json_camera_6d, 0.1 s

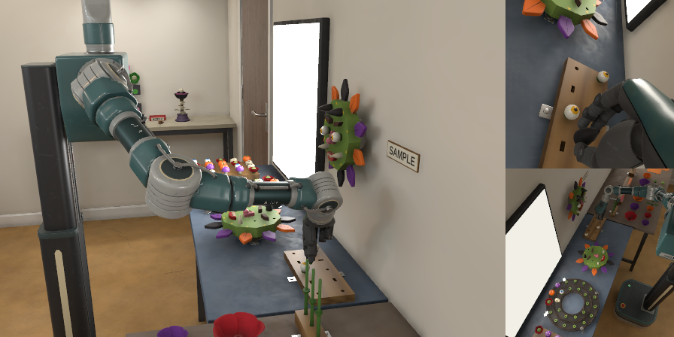R 143 211 1154, 0 96 27, 7 -27 96, 14, tips 15 31 124, 24 61 125, 6 60 125, -10 41 58, -21 40 53. Base. Camera 626, -1 -96 -28
{"arm": {"position": [0.143, 0.211, 1.154], "rotation": [-0.997, -0.016, 0.070, 0.072, -0.272, 0.960], "gripper": 0.014, "thumb": [0.015, 0.031, 0.124], "index": [0.024, 0.061, 0.125], "middle": [0.006, 0.060, 0.125], "ring": [-0.010, 0.041, 0.058], "little": [-0.021, 0.040, 0.053]}, "base": [0.000, 0.000, 0.000]}

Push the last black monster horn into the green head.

{"arm": {"position": [0.127, 0.177, 1.206], "rotation": [-0.997, -0.019, 0.069, 0.072, -0.275, 0.959], "gripper": 0.001, "thumb": [0.016, 0.045, 0.119], "index": [0.023, 0.054, 0.123], "middle": [0.006, 0.054, 0.122], "ring": [-0.010, 0.041, 0.058], "little": [-0.021, 0.041, 0.052]}, "base": [0.000, 0.000, 0.000]}
